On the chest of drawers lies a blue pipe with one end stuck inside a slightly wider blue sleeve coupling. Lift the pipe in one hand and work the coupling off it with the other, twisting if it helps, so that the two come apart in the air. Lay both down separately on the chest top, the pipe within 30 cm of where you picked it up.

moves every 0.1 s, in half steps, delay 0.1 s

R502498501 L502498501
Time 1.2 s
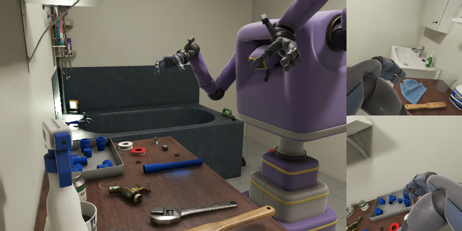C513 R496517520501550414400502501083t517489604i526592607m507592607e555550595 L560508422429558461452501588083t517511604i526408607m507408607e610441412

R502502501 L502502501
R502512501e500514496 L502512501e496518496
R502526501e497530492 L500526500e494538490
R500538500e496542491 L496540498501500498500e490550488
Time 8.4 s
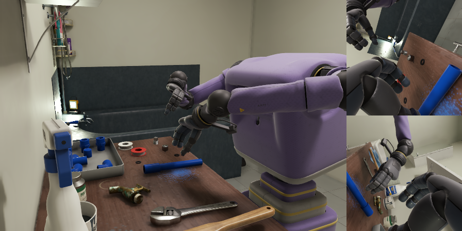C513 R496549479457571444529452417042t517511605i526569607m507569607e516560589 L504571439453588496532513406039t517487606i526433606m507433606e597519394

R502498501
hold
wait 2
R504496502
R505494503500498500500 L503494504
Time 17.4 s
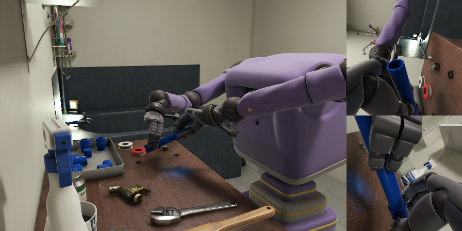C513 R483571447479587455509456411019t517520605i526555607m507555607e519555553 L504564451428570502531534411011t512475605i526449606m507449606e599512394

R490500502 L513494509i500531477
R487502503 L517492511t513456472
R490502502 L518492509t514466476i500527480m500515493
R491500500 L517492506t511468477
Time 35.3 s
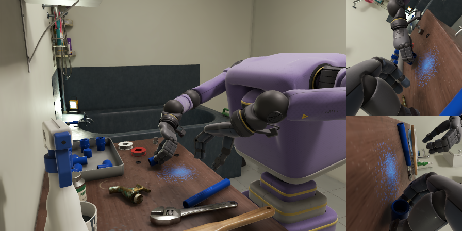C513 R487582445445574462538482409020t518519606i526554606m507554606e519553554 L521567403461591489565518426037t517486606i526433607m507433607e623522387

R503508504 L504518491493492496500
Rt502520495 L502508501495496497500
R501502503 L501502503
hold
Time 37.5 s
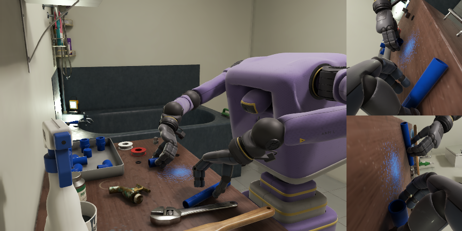C513 R487583445445574463538483409051t517505606i526571607m507571607e519554553 L520584400465592483568513428037t517486605i526434607m507434607e621527387

R503494504t500504500
Rt500506501
Rt500504500
hold
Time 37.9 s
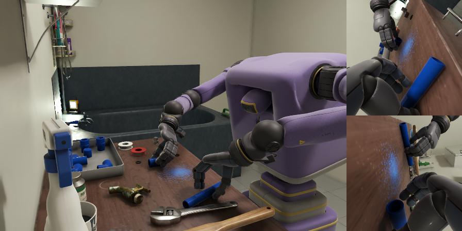C513 R487582445445574462538482409053t517505605i526573607m507573607e519553553 L520584400465592483568513428037t516486605i526434607m507434607e620526387

R501492503t500501500 L501502503t501496501i500505500m500505500
R503482504
R504466509 L501504503t500495500i500505500m500505500
R508448520 L501506503t501495500i500505500m500505500
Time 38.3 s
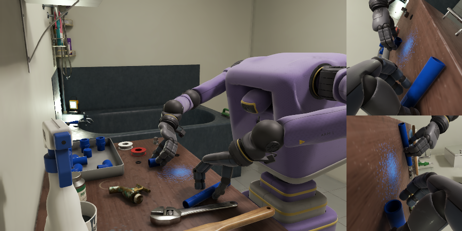C513 R487581445445574462538482409051t517507606i526573607m507573607e519553553 L520584400465592483568513428032t516485606i526437607m507437607e620526387

R512436530 L501508503t501494500i500505500m500505500
R515438541 L503508504i500506500m500506500
R518444549 L503510504t502494500i500506500m500506500
R520450555 Lt502494500i500506500m500506500
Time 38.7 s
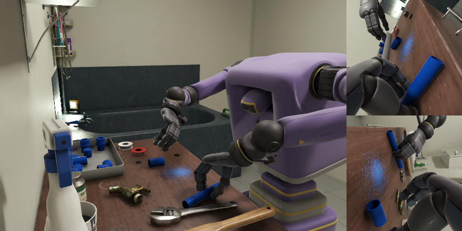C513 R489569451445574462538482409050t517507606i526573607m507573607e515549560 L520585400465592482569513428023t515481606i526443607m507443607e620526387

R522456555 Lt502499500i500506500m500506500
R524460559e485486553 Lt503494499i500503499m500502499
R522464555 Lt503488497i500506497m500503498
R519472547 Lt504482495i500508495m500504497
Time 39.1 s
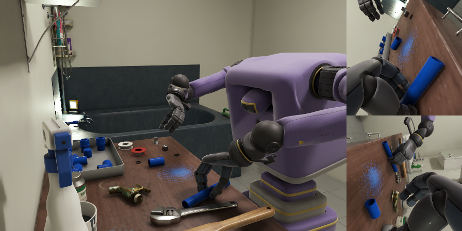C513 R494560463445574462538482409050t517507606i526573607m507573607e512547571 L520585400464592483568513428018t514480606i526447607m507447607e620526387

R514480536 L503502504
R508486524 L503492504t504483496i500511496m500506498
R506492514 L499472511500502500500t504484496
L488444523499504502500t503486497i500510497
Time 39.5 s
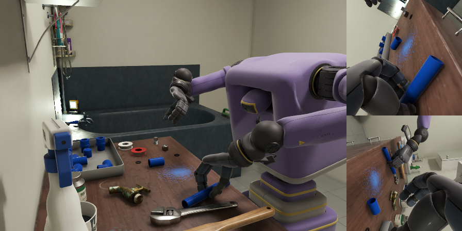C513 R496555471445574462538483409050t517507606i526573607m507573607e510546578 L520585400465592483568513428016t515478605i526446606m507446606e620526387

L483438534499506502500t502489497i500508497m500505498
L481456538499510502500
L482476536499510502500e470490505
L486488524499508502500
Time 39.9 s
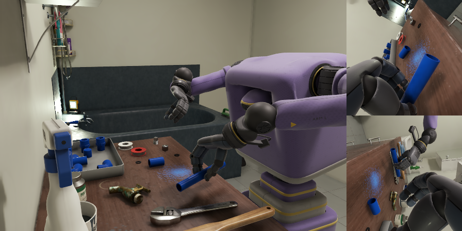C513 R497555472445574462538483409050t517507606i526573607m507573607e510546579 L517574406463592484565513425016t515478606i526447607m507447607e618523387

L492492516
hold
hold
hold
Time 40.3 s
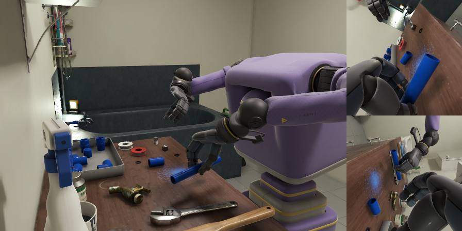C513 R497555472445574462538483409050t517507606i526573607m507573607e510546579 L514573409462591485562513422016t515478605i526447606m507447606e615522388

hold
L494496513499502502500
L488498525498504504500t501488497
L480512537497504505500
L478526540497506505500
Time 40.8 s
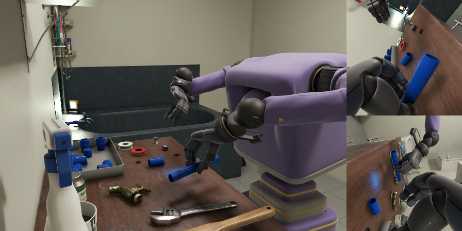C513 R497555471445574462538483409050t517507606i526573607m507573607e510546579 L513573411460591485560514421016t515478605i526447606m507447606e613522388

L482534531497506505500
L490536520496506507500
L496532512496506507500
L500524504497504505500e489512504
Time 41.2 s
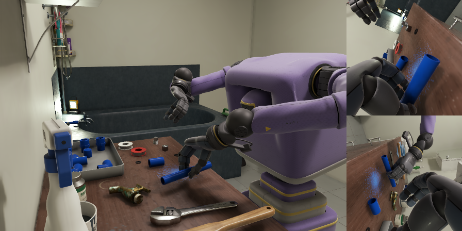C513 R497555472445574462538483409050t517507606i526573607m507573607e510546579 L508581418456588485556514419016t515478605i526447606m507447606e608526389

L501516503
L501508503
hold
Lt501486497i500508497
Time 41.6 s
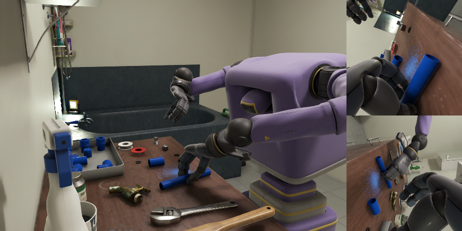C513 R497555472445574462538483409050t517507606i526573607m507573607e510546579 L508585418453587485554515417016t515478605i526447606m507447606e608528390

Lt501485496i500509496
Lt501483496i500510496m500505498
Lt501487497i500507497m500504499
Lt501496499i500502499m500501499
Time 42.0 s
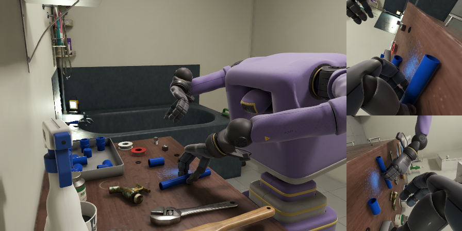C513 R497555472445574462538483409050t517507606i526573607m507573607e510546579 L508585418453587485554515417015t514478605i526447606m507447606e608528390

L504500502t500501500i500499500m500499500
L504498502t500503500i500496500m500496500
Lt501505500i500495500m500495500
Lt502516500i500480500m500480500
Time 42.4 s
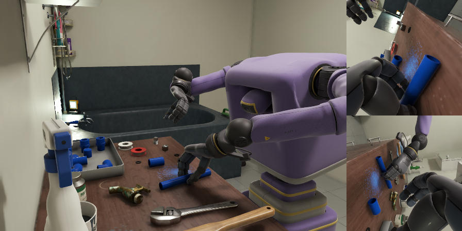C513 R497555472445574462538483409050t517507606i526573607m507573607e510546579 L508585418453587485554515417020t514480605i526445606m507445606e608528390

L501494503t503518499i500483500m500483500
L504484502t504518499i500488500m500489500
L506470501t505512499i500497500
L512446499t502500500
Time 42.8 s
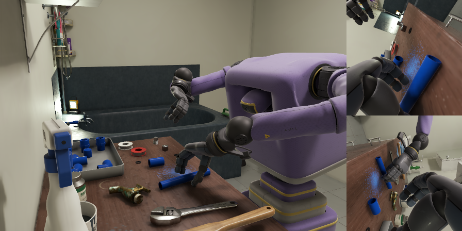C513 R497555472445574462538483409050t517507606i526573607m507573607e510546579 L508583418454587485554515417054t517498605i526428606m507428606e608527390

L520426496t500493501
L529420492500502500500
L537424489e535472493
L537438489
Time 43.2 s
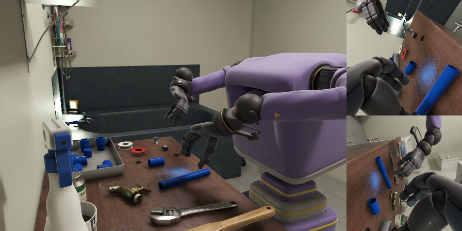C513 R497555472445574462538483409050t517507606i526573607m507573607e510546579 L513568416453587485554515417050t517494606i526428606m507428606e614522388

L531454491
L521470495t499499500
L513480497
L507490499
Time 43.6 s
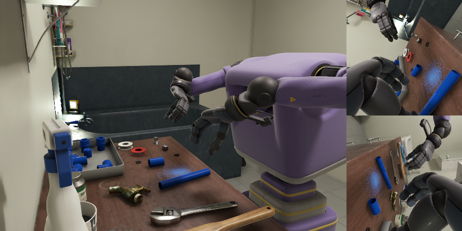C513 R497555472445574462538483409050t517507606i526573607m507573607e510546579 L518559414453587486554515417049t517492606i526428606m507428606e621519387

hold
hold
hold
hold
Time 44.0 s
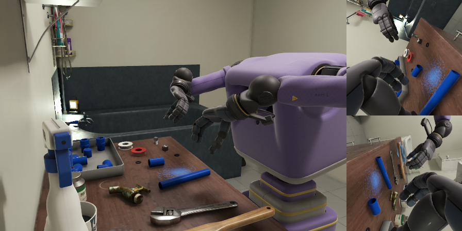C513 R497555472445574462538483409050t517507606i526573607m507573607e510546579 L519559414453587486554515417049t517492606i526428606m507428606e622519387

hold
hold
hold
hold
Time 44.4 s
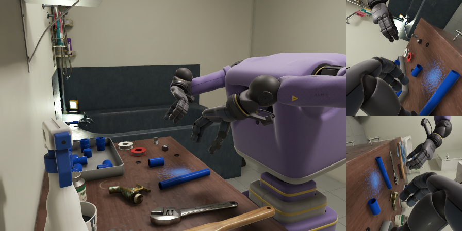C513 R497555471445574462538483409050t517507606i526573607m507573607e510546579 L519559414453587486554515417049t517492606i526428606m507428606e621519387

done
